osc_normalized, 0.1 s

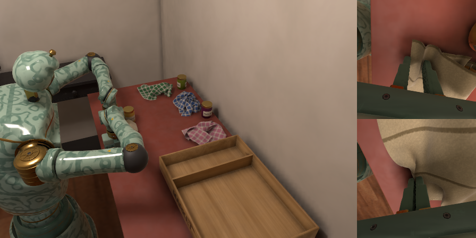R 393 -57 14, 1 -1 -100, 100 0 1, 2. L 403 115 13, 0 -1 -100, 100 -1 0, 22. Base. Camera 308 -1020 906, 28 75 -60, 93 -35 -1

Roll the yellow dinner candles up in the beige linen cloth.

[0.000, 0.000, 0.000, 0.000, 0.000, 0.000, 0.95, 0.005, 0.000, 0.000, -0.001, 0.004, 0.000, 0.63, 0.000, 0.000, 0.000]
